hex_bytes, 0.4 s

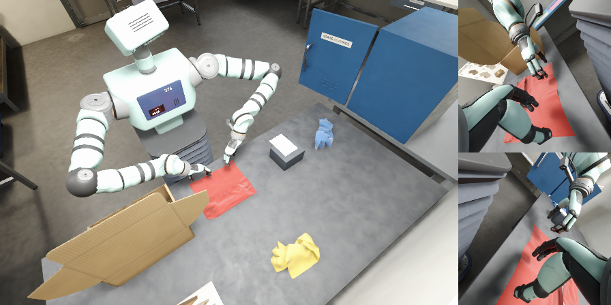R -201 886 545, 0 100 0, 93 0 36, 60, tips 13 3 104, 18 75 105, 3 77 105. L -56 857 620, -1 100 1, 52 0 85, 43, tips 13 -12 104, 18 -67 105, 4 -68 105. Base. Camera 925, -6 79 61, 100 7 0

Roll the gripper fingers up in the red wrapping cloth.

7CE7587DE8057FFB667067FF8237F77FF7CD7FD8007BF80082881F8927ED7F161F9D48027857F08008527F38008267F4800800800
